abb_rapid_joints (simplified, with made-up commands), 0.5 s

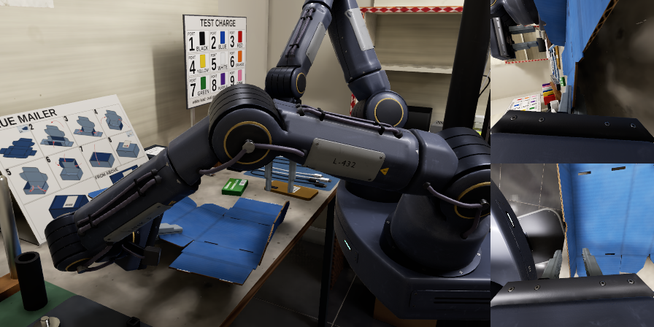R joints -5 21 27 130 -30 37 -24, 310 -53 133, 4 21 -98, 98 -20 -1, 38. L joints 4 74 -8 51 40 101 127, 524 69 82, -52 -78 -35, 31 21 -93, 3. Torso joints 470. Base. Camera 381 771 469, 1 -95 -33, -100 -1 1
T_ROB_R: MoveAbsJ [-4.5,21.2,26.7,130.0,-29.9,36.7,-24.0], v10, fine, tool0;
T_ROB_R: g_MoveTo 37.6;
T_ROB_L: MoveAbsJ [3.8,73.6,-8.0,50.8,39.8,100.8,127.3], v10, fine, tool0;
T_ROB_L: g_MoveTo 2.8;
Set_torso [469.7];
Set_base [0.0,0.0,0.0];

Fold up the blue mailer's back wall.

T_ROB_R: MoveAbsJ [-6.7,18.4,25.1,132.0,-32.0,44.1,-21.7], v80, fine, tool0;
T_ROB_R: g_MoveTo 58.7;
T_ROB_L: MoveAbsJ [4.9,68.9,-4.7,57.7,35.4,90.9,100.0], v60, fine, tool0;
T_ROB_L: g_MoveTo 1.1;
Set_base [0.1,0.0,0.0];
